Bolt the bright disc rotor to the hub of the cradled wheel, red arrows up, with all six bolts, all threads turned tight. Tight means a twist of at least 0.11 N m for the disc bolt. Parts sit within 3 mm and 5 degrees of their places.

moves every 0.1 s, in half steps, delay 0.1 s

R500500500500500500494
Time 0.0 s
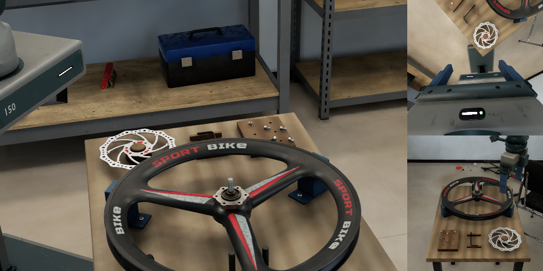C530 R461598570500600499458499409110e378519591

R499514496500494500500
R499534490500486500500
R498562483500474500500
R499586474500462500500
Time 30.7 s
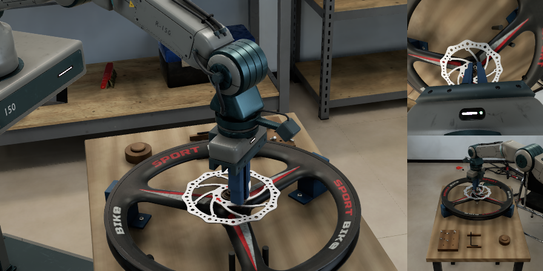C530 R510665475500600499448499415008e446587531

R500500500500614500500
R501500501500614500500
R501500501500598500509
R501500501500522500500
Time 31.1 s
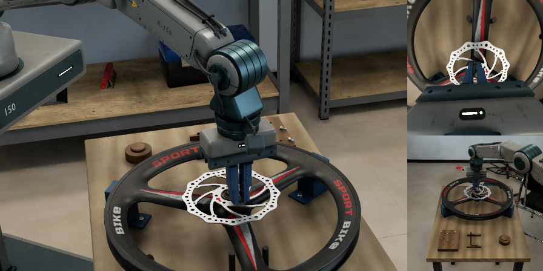C530 R510665475500600500403499477007e447588533

R501500501500438500510
R501500501500394500505
R499500499500386500500
R499500499500388500500
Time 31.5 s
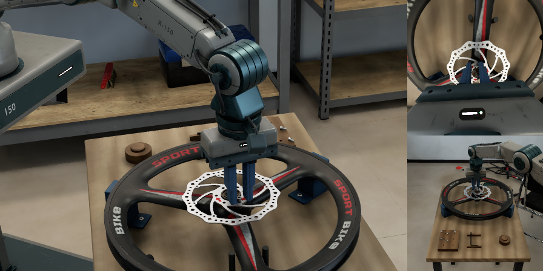C530 R510666475499600499410499456012e447587533

R500500500500402500497
R500500500500478500500
R500500500500562500491
R500500500500604500500
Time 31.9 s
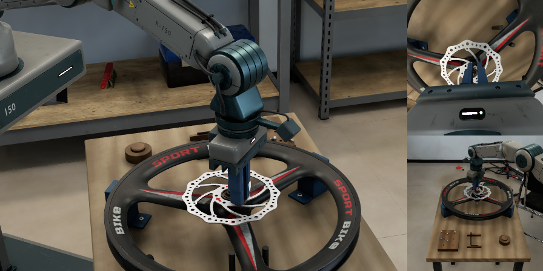C530 R510666475500600499448499415009e446587531

R501500501500612500500
R501500501500614500500
R501500501500600500497
R501500501500522500500
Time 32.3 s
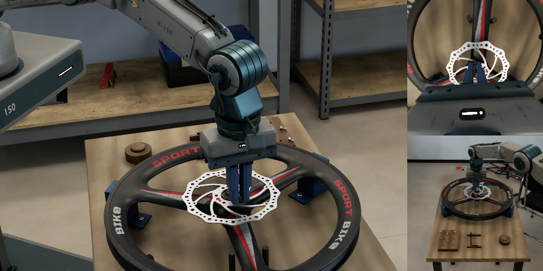C530 R510666475499600500403499477007e447588533

R501500501500438500505
R501500501501394499500
R499500499500386500500
R499500499500386500500
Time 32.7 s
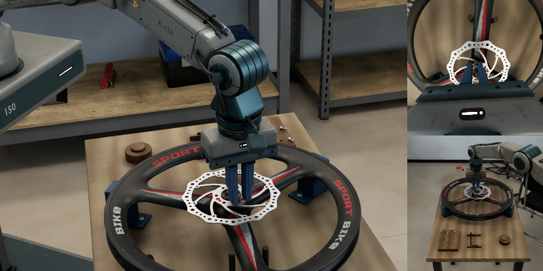C530 R510666476499600500410499456012e447588532

R500500500500402500497
R500498500500478500500
R500498500500562500492
R500500500500604500500
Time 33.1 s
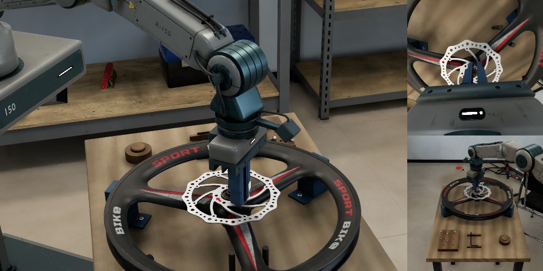C530 R510666475499600500448499415008e445587531

R501500501500612500500
R501500501500614500500
R501500501500600500497
R501500501500522500500
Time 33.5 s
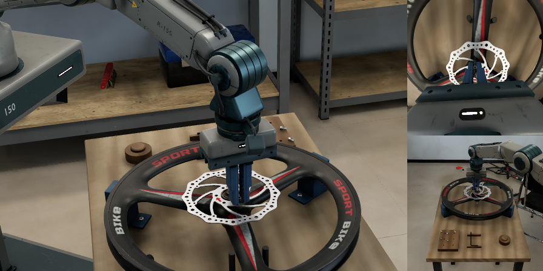C530 R510666475499600500403499477007e447588533

R503498500500438500505
R503500500500394500500
R499500499500386500500
R497500500500386500500
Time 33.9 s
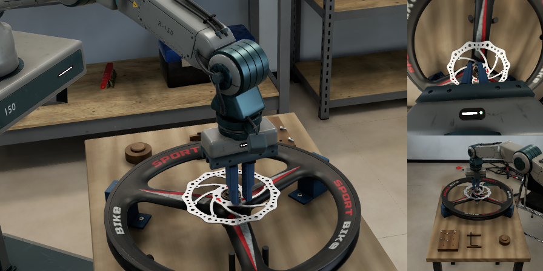C530 R511666475499600500410499456012e447588532

R499498501500394500500
R500500500500432500500
hold
hold
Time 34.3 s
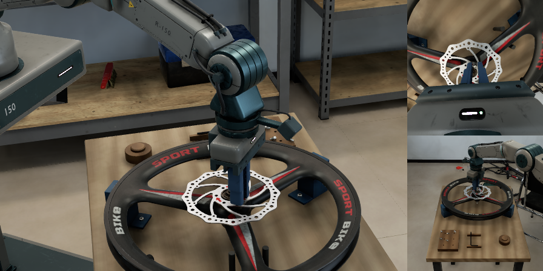C530 R510665475500600499459499409012e445587531

hold
R500500500500546500497
R500500500500592500488
R501500501500612500500
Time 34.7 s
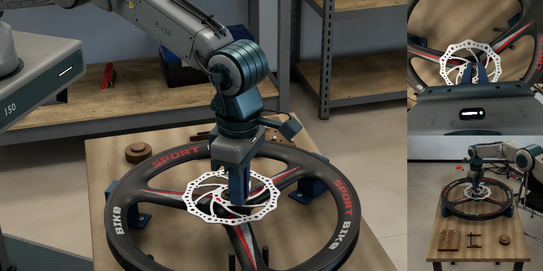C530 R510666475499600499450499413012e445587531

R501500501500614500500
R501500501500614500500
R501500501500598500497
R501500501500522500500
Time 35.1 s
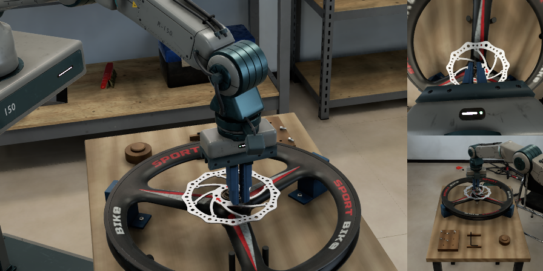C530 R510666475499600500403499478007e447588533

R501500501500440500505
R501500501501394499500
R499498499501386499500
R499500499501386499500
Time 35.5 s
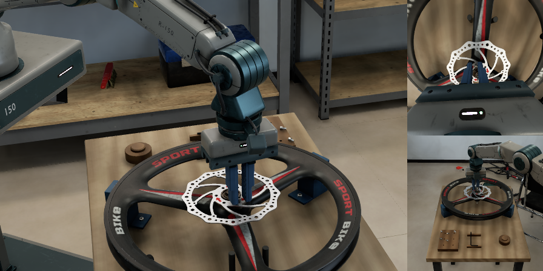C530 R510666475499600500410499457012e447588532

R500500500500402500497
R500500500500478500500
R500500500500560500491
R501500501500604500500
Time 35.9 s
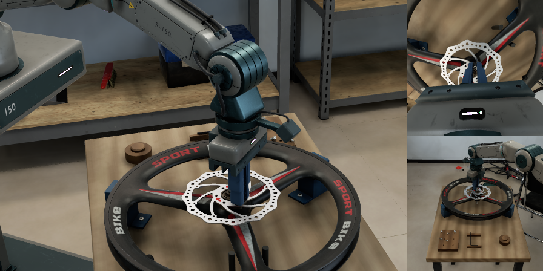C530 R510666475500600500447500415008e445588531

R501500501499614501500
R501500501499614501500
R501500501500598500509
R501500501500522500500
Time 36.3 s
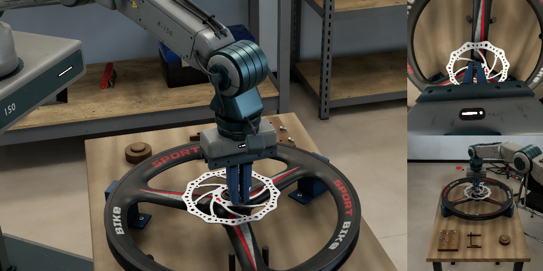C530 R510666475499600500403499478007e447588533

R501500501500440500510
R501500501501396499505
R499498499501386499500
R499500499501386499500
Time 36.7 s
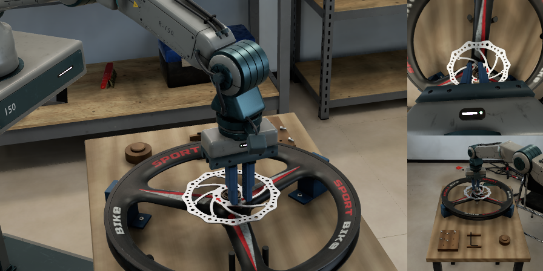C530 R510666475499600500410499457012e447588532

R500500500500402500497
R500500500500478500500
R501500501500560500491
R501500501500604500500
